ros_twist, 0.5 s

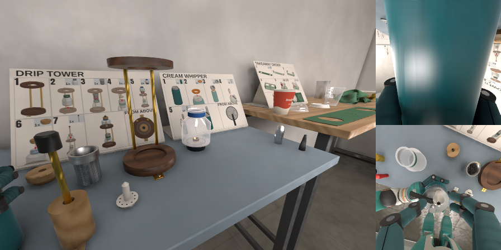R 462 95 234, 0 0 -100, 26 -97 0, 44, tips 0 -31 145, 12 30 147, -12 30 146. L 458 60 100, 35 -94 -1, 94 35 0, 33, tips 0 27 144, 12 -24 145, -12 -23 145. Base. Head -35 17. Camera 179 -54 230, 78 -55 -30, -58 -82 0

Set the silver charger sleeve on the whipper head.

right_twist: {linear: {x: -0.055, y: -0.174, z: 0.084}, angular: {x: -0.02, y: 0.00, z: 1.19}}
right_gripper: {position: 0.050}
right_thumb: {thumb_x: 0.000, thumb_y: 0.000, thumb_z: 0.000}
right_index: {index_x: 0.000, index_y: 0.000, index_z: 0.000}
right_middle: {middle_x: 0.000, middle_y: 0.000, middle_z: 0.000}
left_twist: {linear: {x: 0.000, y: 0.000, z: 0.000}, angular: {x: 0.00, y: 0.00, z: 0.00}}
left_gripper: {position: 0.018}
left_thumb: {thumb_x: 0.000, thumb_y: 0.000, thumb_z: 0.000}
left_index: {index_x: 0.000, index_y: 0.000, index_z: 0.000}
left_middle: {middle_x: 0.000, middle_y: 0.000, middle_z: 0.000}
cmd_vel: {linear: {x: 0.000, y: 0.000}, angular: {z: 0.000}}
head: {pan: 0.00, tilt: 0.00}
